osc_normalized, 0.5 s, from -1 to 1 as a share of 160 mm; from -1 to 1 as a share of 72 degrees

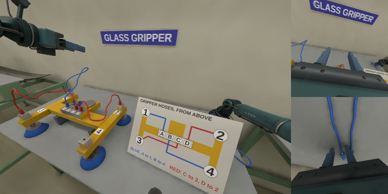R 617 -378 20, 24 16 -96, -53 85 1, 33. L 537 327 483, 89 -31 -34, -33 -94 -1, 56. Base. Camera 119 7 523, 85 7 -52, 8 -100 0

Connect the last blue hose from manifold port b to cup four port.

[0.165, 0.119, -0.020, 0.001, 0.002, 0.001, 0.57, 0.000, 0.000, 0.000, 0.000, 0.000, 0.000, -0.01, 0.000, 0.000, 0.000]
